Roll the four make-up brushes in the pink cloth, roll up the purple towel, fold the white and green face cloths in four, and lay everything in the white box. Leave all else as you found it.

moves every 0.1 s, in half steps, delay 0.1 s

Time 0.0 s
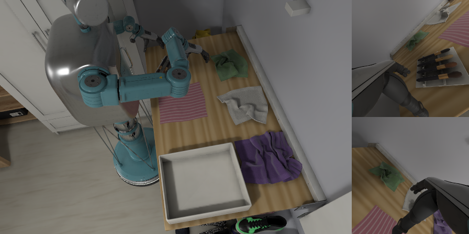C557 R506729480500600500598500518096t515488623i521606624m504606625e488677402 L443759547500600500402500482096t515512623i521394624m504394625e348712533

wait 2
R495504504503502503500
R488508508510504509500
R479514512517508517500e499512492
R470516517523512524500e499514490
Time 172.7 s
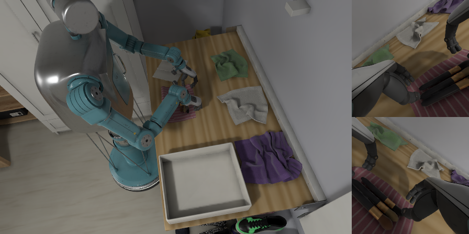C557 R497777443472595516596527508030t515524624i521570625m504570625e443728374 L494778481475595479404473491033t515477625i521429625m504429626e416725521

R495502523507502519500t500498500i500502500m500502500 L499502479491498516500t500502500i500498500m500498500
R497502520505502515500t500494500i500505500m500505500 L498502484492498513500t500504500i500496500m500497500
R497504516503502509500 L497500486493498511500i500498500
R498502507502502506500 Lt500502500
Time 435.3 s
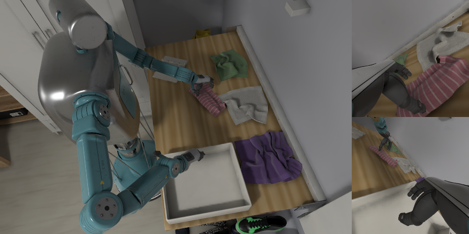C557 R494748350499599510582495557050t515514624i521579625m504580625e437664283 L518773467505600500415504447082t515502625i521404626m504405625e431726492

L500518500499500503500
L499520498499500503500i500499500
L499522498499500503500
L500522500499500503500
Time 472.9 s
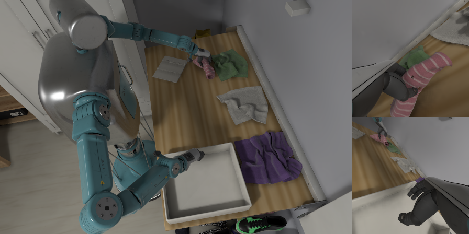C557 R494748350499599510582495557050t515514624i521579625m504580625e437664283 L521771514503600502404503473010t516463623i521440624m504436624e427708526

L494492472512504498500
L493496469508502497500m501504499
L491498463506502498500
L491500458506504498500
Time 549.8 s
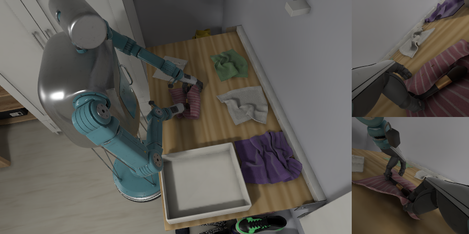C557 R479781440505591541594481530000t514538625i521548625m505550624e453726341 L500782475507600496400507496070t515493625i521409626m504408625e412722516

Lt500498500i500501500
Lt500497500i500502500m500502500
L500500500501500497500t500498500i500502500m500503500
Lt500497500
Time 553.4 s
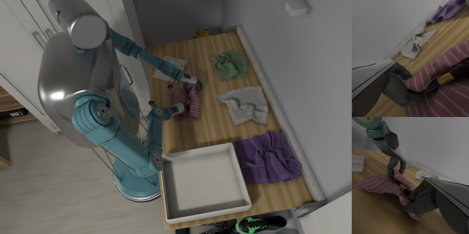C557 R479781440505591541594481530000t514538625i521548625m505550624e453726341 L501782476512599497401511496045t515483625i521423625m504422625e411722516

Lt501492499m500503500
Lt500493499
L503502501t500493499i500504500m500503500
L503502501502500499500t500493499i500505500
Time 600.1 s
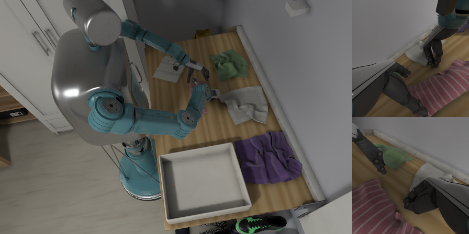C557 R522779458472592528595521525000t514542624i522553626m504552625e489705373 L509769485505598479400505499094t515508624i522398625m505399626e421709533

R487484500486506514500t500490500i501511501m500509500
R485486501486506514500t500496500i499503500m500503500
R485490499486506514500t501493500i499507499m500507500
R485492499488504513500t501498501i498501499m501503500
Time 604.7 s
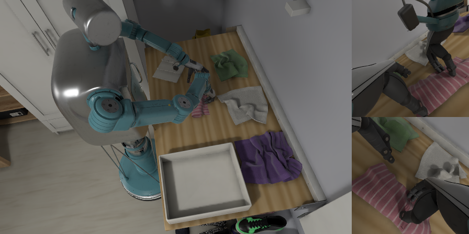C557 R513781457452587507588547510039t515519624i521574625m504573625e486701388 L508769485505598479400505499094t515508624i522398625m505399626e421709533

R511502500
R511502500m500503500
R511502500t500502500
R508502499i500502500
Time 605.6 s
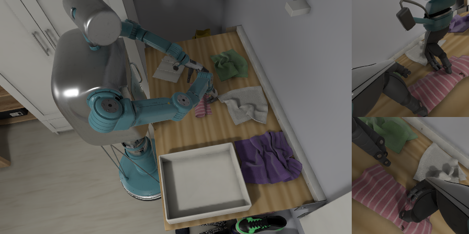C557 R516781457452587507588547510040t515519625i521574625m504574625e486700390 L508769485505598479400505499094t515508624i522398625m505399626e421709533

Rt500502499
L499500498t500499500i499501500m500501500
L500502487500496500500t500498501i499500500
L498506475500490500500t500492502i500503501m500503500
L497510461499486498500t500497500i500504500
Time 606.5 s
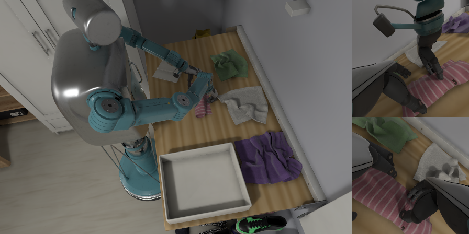C557 R516781457452588507588547510040t515520624i521574626m504574625e486700390 L508772475509598480401507486088t515504625i521401626m505402626e420719523

L501518491t500486502i500507501m500505500
Rt499502500 L501520496t500500499i500496498m500502500
L499520496i500494498
Rt499502499i500502499 L499520498i500491497
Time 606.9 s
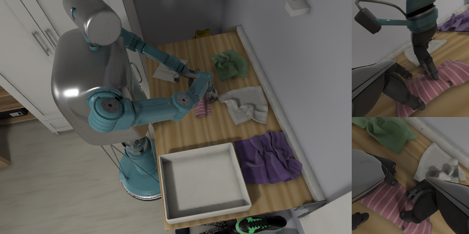C557 R516781457452588507588547510039t515520625i521574626m504574625e486700390 L507777473509598480401506484078t515499625i521407628m504404626e419721520

Rm499502501 L502520499
L502522499
R500502500i500500501 L501522497
Rt500501500i500499501 L499518498t500494501m500502500
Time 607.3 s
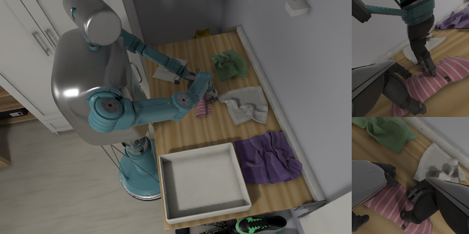C557 R516781457452588507588547510039t515521624i521575625m504574625e486700390 L508780473509598480401506484083t515503624i521405627m504404626e419722519

Rt500500501 L500512500t501500500i501493498m500499500
Ri500499500 L501508502t500501500i501496498
L500504500i500496498m500499500
Rt501500500m500502501
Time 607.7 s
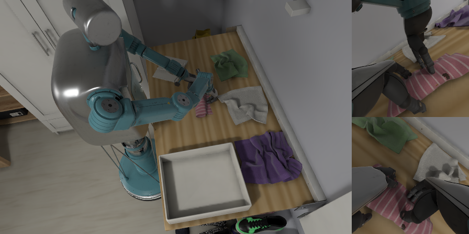C557 R516781457452588507588547510039t514520625i521574626m504574626e486700390 L508783472509598480401506484083t515502625i521404627m504403625e419723518

Li500496498
Rt501499500m501502500
Rm501503500 Lt500498500i500493498
Lt500490501i500497499m500503500
Lt500484501i500503501m500506500
Lt500502500i501498499m500501500
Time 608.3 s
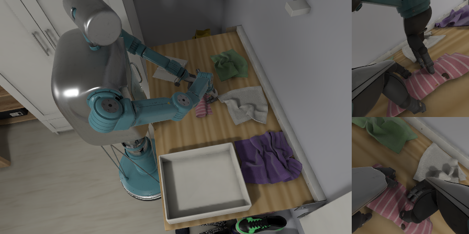C557 R516781457452588507588547510039t515519625i521574626m505574625e486700390 L508783472509598480401506484074t515495625i521405627m504405625e419723518

hold
Lt500508499i500497498m500499500
L501500502t500503499i500501499
Lm500501500
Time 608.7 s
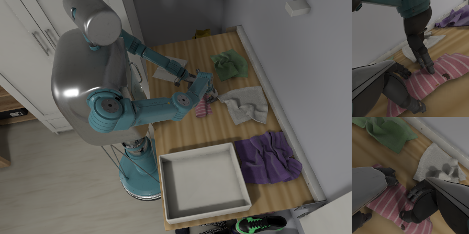C557 R516781457452588507588547510040t515519625i521574625m505574625e486700390 L508783472509598480401506484081t515500625i521403626m504405625e419723518

Rm499503501 Lt500499500i500499500
Ri500501500 Lt500494501i500502501m500503500
Lt500499500i500504500m500502500
L502500499t500497500i500502500m500501500
Lt500494500i500503500m500502500
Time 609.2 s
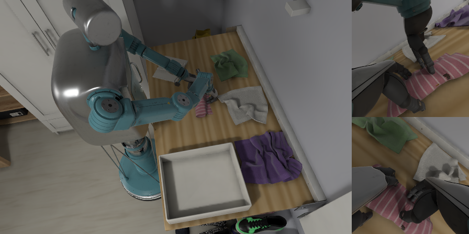C557 R516781457452588507588547510040t515519625i521574625m504574625e486700390 L508783473509598480401506484076t515498625i521407626m504407625e419722518

Lt500500499i500499500
Lt500501500m500501500
Lt500497500i500502500m500503500
Rm500503501 L503502501t500501500i500502499
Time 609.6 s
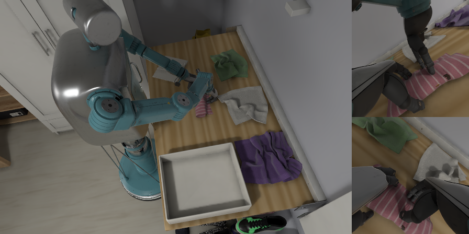C557 R516781457452588507588547510040t515519625i521574625m504574625e486700390 L508783472509598480401506484074t515496624i521407626m504408625e419723518

Ri500499500 Lt500501500
Lt500501500i500499500m500501500
Ri500500499 L500500500t500501500i500502500m500501500
Ri500501500 Lt500499500i500502500
Ri500501500 Lt500495500i500505500m500502500
Lt500499500i500502500
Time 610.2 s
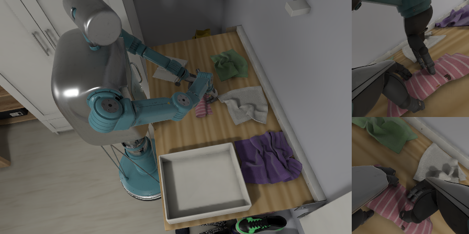C557 R516781457452588507588547510040t515519625i521574625m504574625e486700390 L508783473509598480401506484067t515493625i521412625m504411625e419722518

Lt500497500i500502500m500502500
L503500501t500499500i500501500m500502500
Lt500497500i500502500m500501500
Lt500493500i500504500m500503500
Rm501503501 Lt500492500i500505500
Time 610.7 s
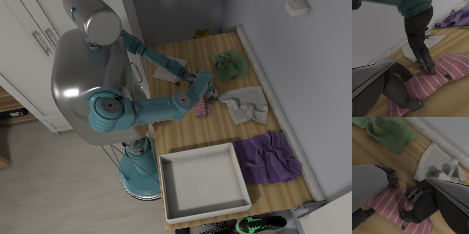C557 R516781457452588507588547510040t515519625i521574625m504574625e486700390 L508783473509598480401506484063t515491625i521414625m504412625e420722518

Lt500492500i500505500m500504500
L502500499i500504500m500504500
Li500504500m500504500
Rm500503501 L503500501m500504500
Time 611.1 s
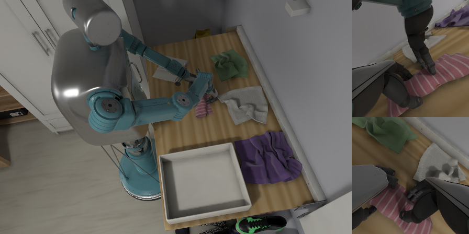C557 R516781457452588507588547510040t515519625i521574625m505574625e486700390 L509782473509598480401506484055t515486625i521418625m504415625e420722518

L503500501
Rm499503501 L504502501m500503500
hold
L503500501t501500500
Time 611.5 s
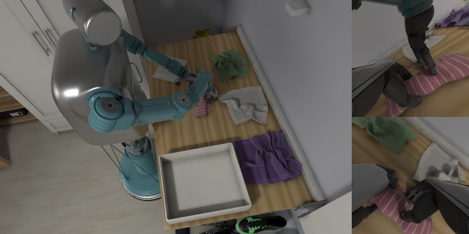C557 R516781457452588507588547510040t515519625i521574625m504574625e486700390 L509783473509598480401506484051t515485625i521420625m504418625e420722518

L503500501501500502500t500499500i500501500
Rm500503500 L504500501t501495499i500504499m500502499
Lt500492499i500505499m500503499
L504500499499500503500t501492499i500505500
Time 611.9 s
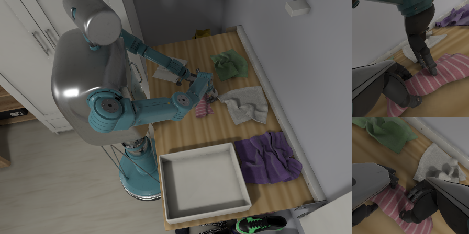C557 R516781457452588507588547510040t515519625i521574625m504574625e486700390 L510782473509598481401506485046t515483624i521423625m504420625e421722518

L504500501t500493499i500504500m500503500
L504500501i500504500
L504500501501502502500t500493499i500505499m500503500
L504500501
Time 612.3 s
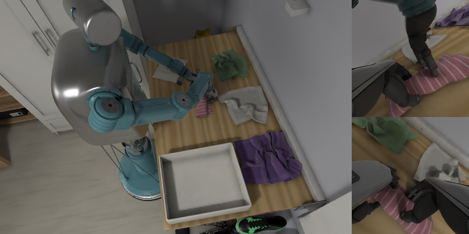C557 R516781457452588507588547510040t515519625i521574625m504575625e486700390 L510782473507598480401504485044t515482624i521424625m504420625e422722518

Rm500502501 L505500502499500503500m500503500
L504500501499500503500i500504500m500503500
hold
Rm499502501 L503502501501500502500t501493499
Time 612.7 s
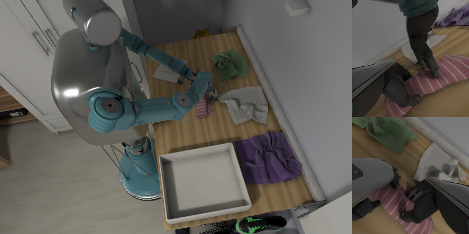C557 R516781457452588507588547510040t515519625i521574625m504574625e486700390 L511782473506598480401503485043t515482624i521426625m504422625e423721518

Lt501492499m500503499
hold
Rm500502501
hold
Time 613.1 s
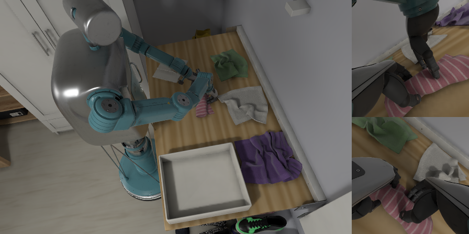C557 R516781457452588507588547510040t515519625i521574625m504574626e486700390 L511782473505598480401502485042t515482624i521426625m504422625e424721518

hold
Rm500502501
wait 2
R498500501 L503502501t501489498i500505499m500504499
R498498501 L504502501501500502500t501488498i500506499
R498496501 L504502501
R498494501 L504502501499500503500t501491499i500504500m500503500
R501494502503500501500i500499500 Lt501494500i500502500m500502500
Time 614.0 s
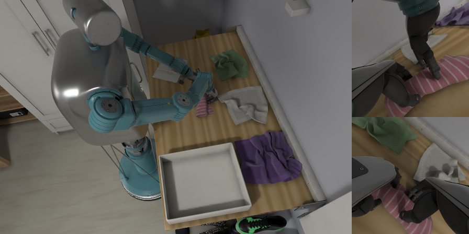C557 R516780457452588507588547510041t515519625i521575625m504576626e486700390 L512782473504598480401501486041t515481624i521427625m505422625e425721518

R503496503503500503500t500501500i500498500m500497499 L503504501
R508498504508502506500t500505500 Lt501493500m499503500
R510498503511502507500t500502500i500498500m500496499 Lt501491499i499503500
R511500500508502506500t500503500i500498500 Lt501490499
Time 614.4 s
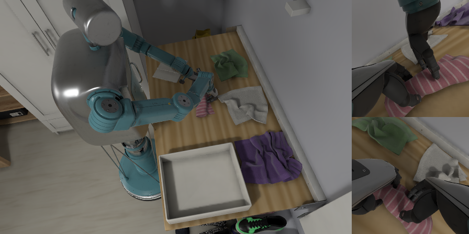C557 R517779458450586512586549511036t516522625i521573625m504573625e487700389 L512782473504598479401501486042t515482625i521427625m504423625e425721518

R509502501505500502500t500506498i500495499m500497499 Lt501489498i500505499m500504499
R506504504t500501500i500499500m500499500 Lt501488498i500506499m500505499
R505506502t500504499i500498500m500499500 Lt501487498i500507499
R503506501t499499501m500499501 Lt501489498i500505499
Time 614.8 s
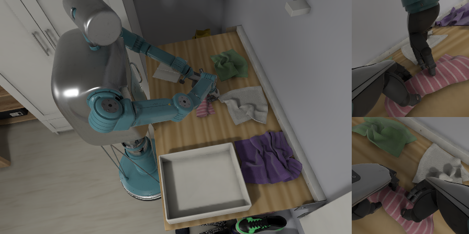C557 R518780458449585514586550513031t516525624i521570625m504571625e486700390 L512781473504598479401501486041t515481624i521428625m504423625e425721518

R503506501t500501500m500499500 Lt501492499i500503500m500503500
Rt500506499i500496499m500497499
Rt501511498i500494499m500496499
Rt500507499i500496500m500498500
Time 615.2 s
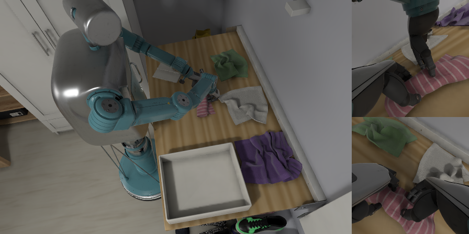C557 R518780459449585514586550513026t515527624i521567624m504569625e485700391 L512781473504598479401501486040t515481624i521427626m504423625e425721518

Rt500504499i500499500 Lt500492499
hold
Rt500502500m500498500
Ri500501500
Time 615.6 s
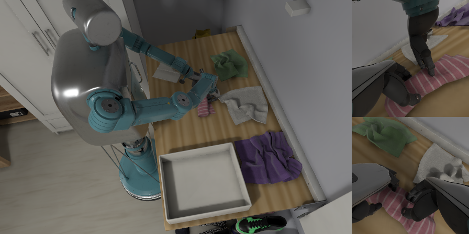C557 R518780459449585514586550513025t515527624i521566625m504569625e485700391 L512781473504598479401501486040t515481624i521427626m504423625e425721518

Rt500501500m500499500
hold
Rt500501500
Ri500501501
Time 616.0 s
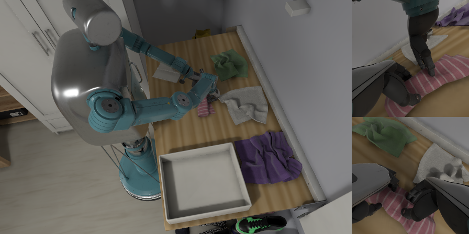C557 R518780458449585514586550513026t515526624i521566625m504568625e485700391 L512781473504598479401501486040t515481624i521427626m504423625e425721518

hold
R500500500t500501500
R501498502
R503496501
R505494502
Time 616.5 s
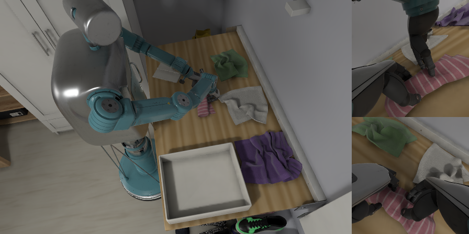C557 R518780459449585514586550513027t515526624i521567626m504568625e485700391 L512781473504598479401501486040t515481624i521427626m504423625e425721518

R505496502
R506498504499500503500t500501500
R508500504497500503500
R508500504496500506500t500499500i500501500m500501500
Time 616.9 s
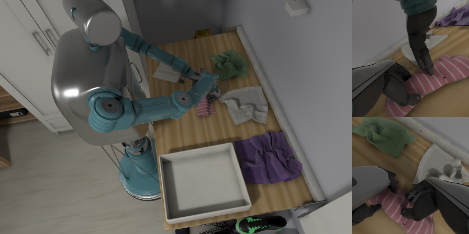C557 R520779459447584513585551512027t515526625i521567626m504568625e484698395 L512781473504598479401501486040t515481624i521427626m504423625e425721518

R505500502496498506500t500497500i500503500m500503500
Rt500496500i500504500 Lm500504499
R500500500499500503500e487488524
Re494494513
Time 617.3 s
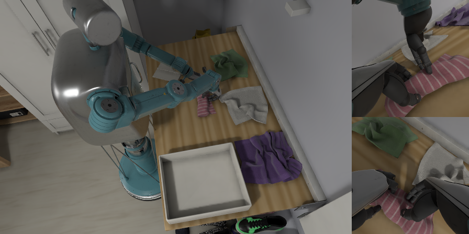C557 R520779459445583511583554512032t515523625i521571626m504571625e480694404 L512781473504598479401501486040t515480624i521427626m504423625e425721518

hold
hold
R500500500
hold
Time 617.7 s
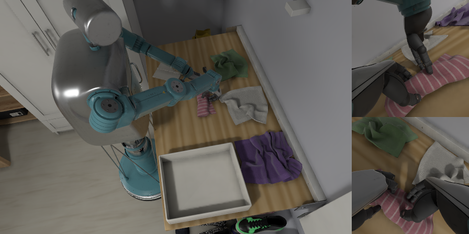C557 R520779459444582511583554511034t515522625i521571626m504571625e480694404 L512781473504598479401501486040t515481624i521427626m504424625e425721519

R500502500
hold
R499502498
R499502498
R500504500
hold
R500502500
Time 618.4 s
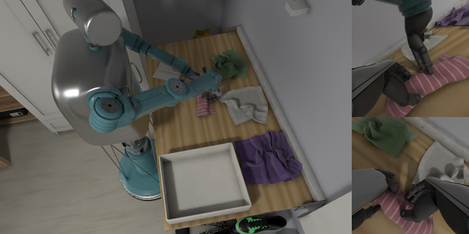C557 R520780459445582511583554511034t515522625i521571626m504571625e480694404 L512781473504598479401501486040t515481624i521427626m504424625e425721519

hold
hold
R500502500
hold
hold
R500500500
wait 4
L499506498503500501500
Lt500493499m500503500
Lt500496499i500502499
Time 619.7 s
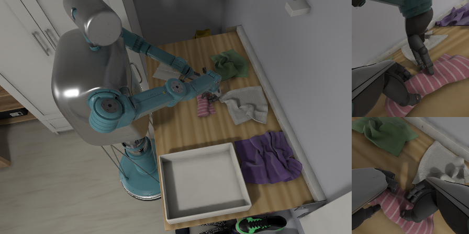C557 R520780459444582511583554511034t515522625i521571626m504571625e480694404 L513781473504598480401501486040t515481624i521427626m504424625e425721518

L497504499502500499500t500500499i500498500m500501500
Lt500501500i500497500
L499504498502498499500t500503500i500495500m500498500
L499504498502498499500i500496500
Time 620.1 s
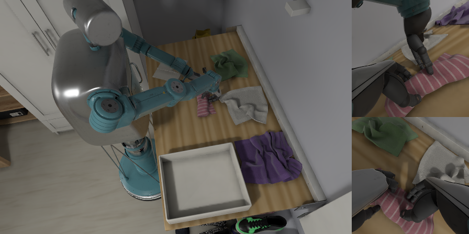C557 R520780459444582511583555511034t515522625i521571626m504571625e480694404 L512782473505598481401502485044t515483624i521424625m504423625e425722518

L499502498502500499500t500504500i500496500m500496500
L500500500504500499500
Lt500504500i500496500m500496500
L499500498502500499500m500498500
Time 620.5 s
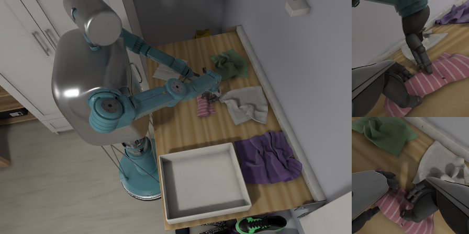C557 R520780459444582511583555511034t515522625i521571626m504571625e480694404 L512782473505598483401503485051t515486624i521421625m504420625e425722517

L499500498504500499500t500503500i500496500m500497500
L499502498
L501502497504500499500t500504500i500497500m500497500
L502504499503500497500
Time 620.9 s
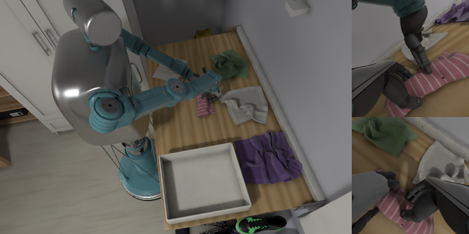C557 R520780459444582511583555511034t515522625i521571626m504571625e480694404 L512782473506599485401504485058t515489624i521417625m504417625e425723516

L499504498503500497500t500504500i500496500m500496500e502498499
L499504498504500499500e502498499
L500502500504500499500t501503500i500497500m500497500
hold
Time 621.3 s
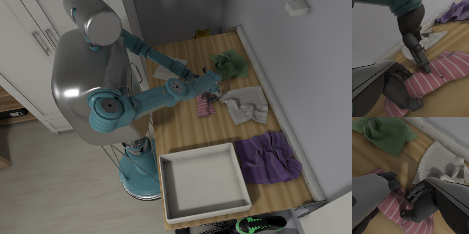C557 R520780459444582511583554511034t515522625i521571626m504571625e480694404 L512783473508599488401506485065t515493624i521413625m504413625e425723516

L500502500502500499500
hold
hold
hold
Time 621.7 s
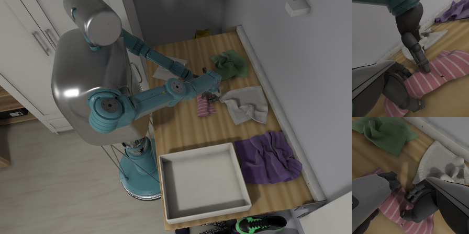C557 R520780459445582511583554511034t515522625i521571626m504571625e480694404 L512783473508599489401506485068t515495624i521412625m504412625e425723515

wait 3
Lt499500500
R500502500
hold
R499504498
hold
hold
Rt500501500
hold
hold
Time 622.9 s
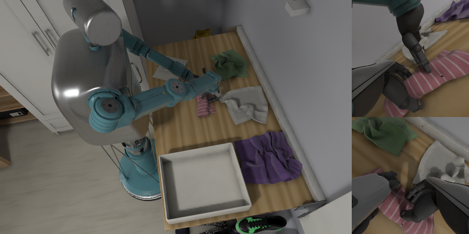C557 R520780459444582511583554511035t515522625i521571626m504571625e480695404 L512783473508599489401506485068t515495624i521412625m504412625e425723515

Rt500503499i500499500m500499500
R501500497t500505500i500496500m500497500
Rt500506499i500496499m500499500
Rt500512497i500493498m500497499e504504494
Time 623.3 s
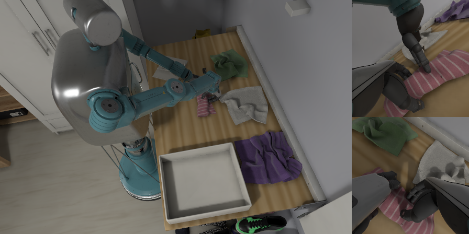C557 R520780458444582511583555511031t516523625i521569626m504569625e480695404 L512783473508599489401506485068t515495624i521412625m504412625e425723515

Rt501518495i499490497m500495498 Lt500501500
Rt501516496
hold
Rt500509498i500497500 Lt501500500
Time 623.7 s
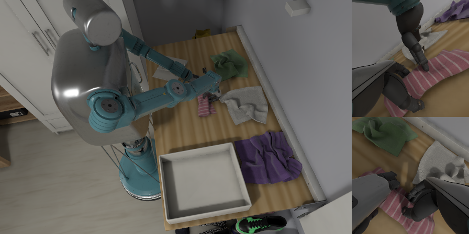C557 R520780459444582511583555512019t516531623i520562623m504567624e480695403 L512783473508599489401506485068t515495624i521412625m504412625e425723515

Rt500508499i500498500m500497500
Rt500510498i500497500m500496500
R499504498t500514496i500494498m500495499
R499502498t501516495i500493498m501494498
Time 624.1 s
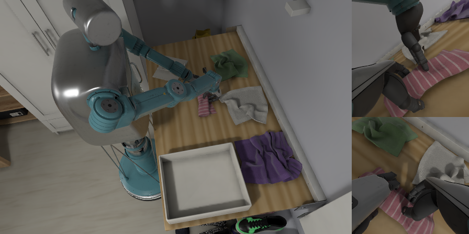C557 R520780459444582511583555512018t516531623i521561624m504566625e480695403 L512783473508599489401506485068t515495624i521412625m504412625e425723515

hold
Lt500499500
hold
R501502497
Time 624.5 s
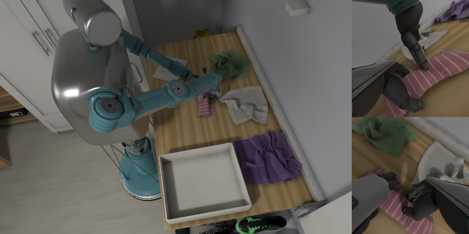C557 R520780459444582511583555512017t516532623i521561624m504566625e481695403 L512783473508599489401506485068t515495624i521412625m504412625e425723515

R503502497
Ri500493498
Rm500494499
hold
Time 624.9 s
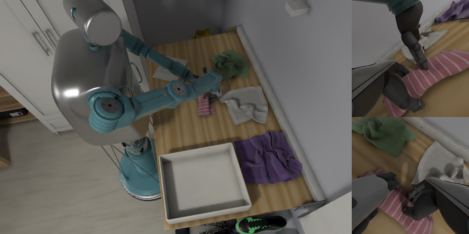C557 R520779458444582511583555511016t517532623i521562624m505564624e481695402 L512783473508599489401506485068t515495624i521412625m504412625e425723515

Ri499492498
Rt500515496
Rm500495498
Ri500491497
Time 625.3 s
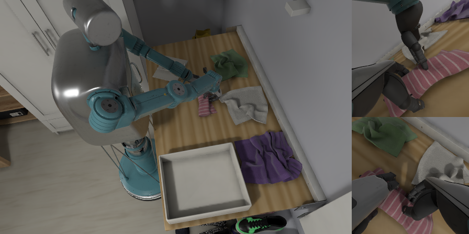C557 R520779458444582511583555511015t517532623i521562625m504564625e481695402 L512783473508599489401506485068t515495624i521412625m504412625e425723515

Rt500516495e489494517
Rm500495498
hold
hold
